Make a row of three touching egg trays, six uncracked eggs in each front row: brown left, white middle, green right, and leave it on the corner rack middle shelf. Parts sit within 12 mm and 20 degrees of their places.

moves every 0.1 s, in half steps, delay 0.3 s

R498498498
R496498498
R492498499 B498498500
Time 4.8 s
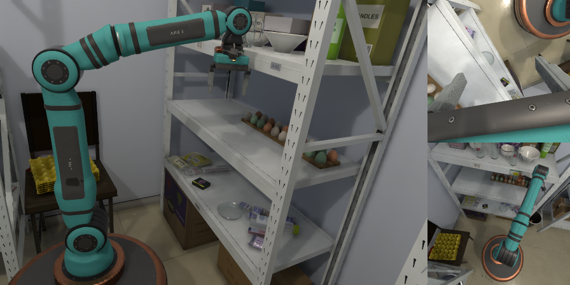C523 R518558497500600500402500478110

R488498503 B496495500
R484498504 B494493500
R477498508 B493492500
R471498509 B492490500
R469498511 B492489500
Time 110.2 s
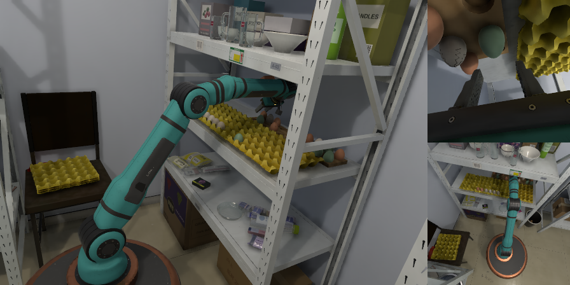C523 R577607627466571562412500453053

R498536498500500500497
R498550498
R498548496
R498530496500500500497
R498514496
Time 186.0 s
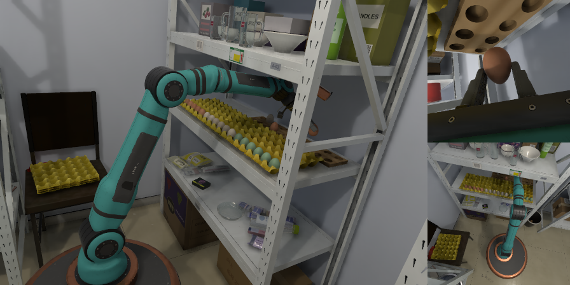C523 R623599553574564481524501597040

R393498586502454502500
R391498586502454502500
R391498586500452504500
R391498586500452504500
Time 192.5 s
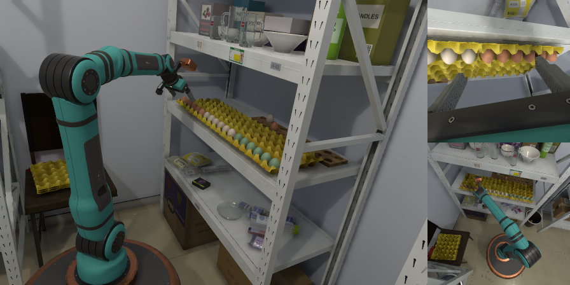C523 R473594604539573556418500557110

R507472404498540502500
R505478424498532502500
R505486450498520500500
R502492474498510500500
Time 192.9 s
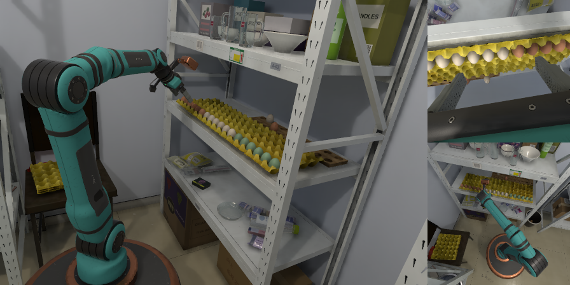C523 R475589585552573543437499577110

R501496490
hold
hold
hold
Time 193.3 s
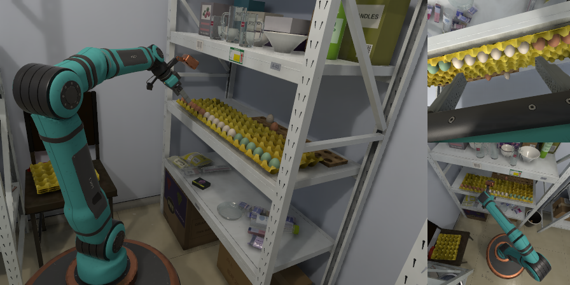C523 R476585572559574533452499588110

hold
hold
hold
hold
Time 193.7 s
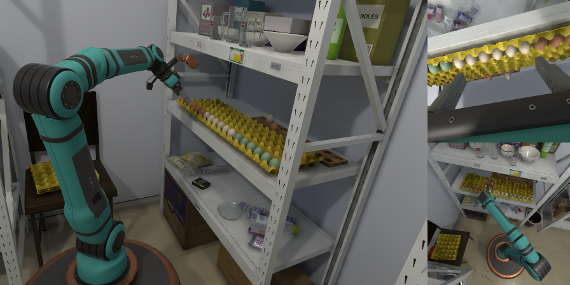C523 R476585572559574532453500588110

hold
hold
hold
hold
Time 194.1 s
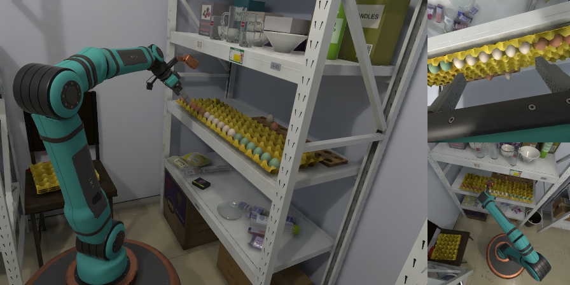C523 R476585572559574532453500588110

hold
hold
hold
hold
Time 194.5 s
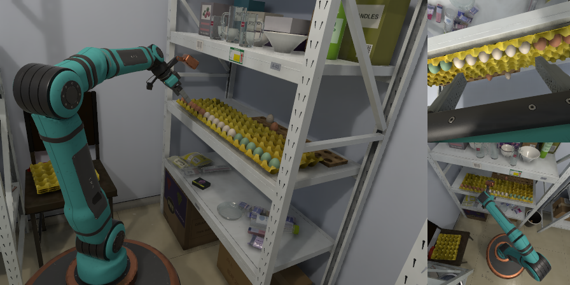C523 R476585572559574532453500588110

done
